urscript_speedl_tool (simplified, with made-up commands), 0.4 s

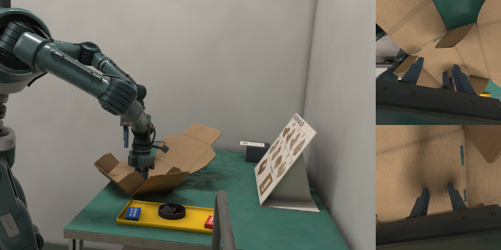R -138 476 1300, 1 100 1, 54 0 -84, 40. L -184 370 1462, 3 98 -22, 97 -8 -22, 61. Base. Camera 1251, 1 19 98, 100 -6 0

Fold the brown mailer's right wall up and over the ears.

right: speedl(in_tool([0.000, 0.000, 0.000, 0.00, 0.00, 0.00]), a=5)
right: rq_move(163)
left: speedl(in_tool([0.024, 0.009, -0.013, 0.17, 0.11, -0.66]), a=5)
left: rq_move(80)
set_base([0.000, 0.000, 0.000])
